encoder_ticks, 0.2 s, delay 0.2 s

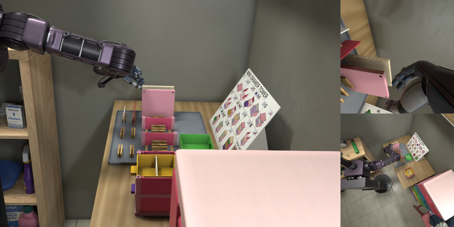R joints 55 65 -83 108 -2 -72 45, 525 -380 974, 23 -75 -62, 97 18 13, 28, tips 13 19 104, 20 59 105, 6 59 105, -8 33 55, -18 33 50. Torso joints 755. Base. Camera -860 -902 1525, 88 24 -42, 29 -96 5
2677,2782,1098,3273,2026,1225,2558,28,13,19,104,20,59,105,6,59,105,-8,33,55,-18,33,50,755,0,0,2048

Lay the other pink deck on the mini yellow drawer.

2661,2611,998,3076,1860,1213,2485,28,12,19,105,20,59,105,6,59,105,-8,33,55,-17,33,50,754,0,0,2048
